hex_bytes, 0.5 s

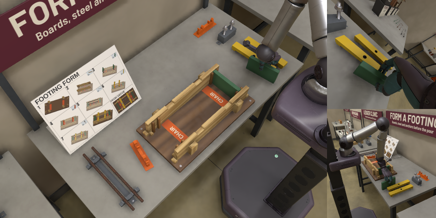R 472 1258 1015, 0 100 0, 62 0 78, 31, tips 15 24 124, 24 70 125, 7 70 126, -10 40 66, -22 39 59. Base. Camera 2154, -1 85 52, 100 1 0

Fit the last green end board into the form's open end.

7FC7FF7FF800800800FEF81891E7C07F07437E47F47417D88008017E78058007F3800800800
